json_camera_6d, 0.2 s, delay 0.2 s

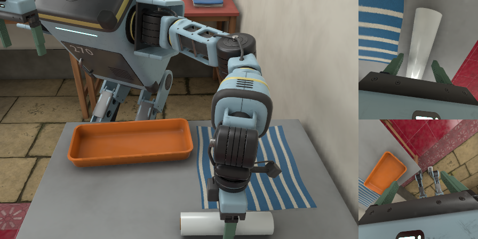R -395 -187 810, 0 81 59, -90 -25 35, 110. L 101 216 687, 0 81 59, -1 59 -81, 74. Base. Camera 616, 0 -81 -59
{"right": {"position": [-0.395, -0.187, 0.810], "rotation": [-0.428, 0.531, -0.731, -0.904, -0.252, 0.346], "gripper": 0.110}, "left": {"position": [0.101, 0.216, 0.687], "rotation": [1.000, 0.005, -0.011, -0.012, 0.587, -0.809], "gripper": 0.074}, "base": [0.000, 0.000, 0.000]}

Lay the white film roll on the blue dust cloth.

{"right": {"position": [-0.395, -0.187, 0.810], "rotation": [-0.428, 0.531, -0.732, -0.904, -0.252, 0.346], "gripper": 0.110}, "left": {"position": [0.101, 0.226, 0.695], "rotation": [1.000, 0.008, -0.011, -0.014, 0.586, -0.810], "gripper": 0.074}, "base": [0.000, 0.000, 0.000]}
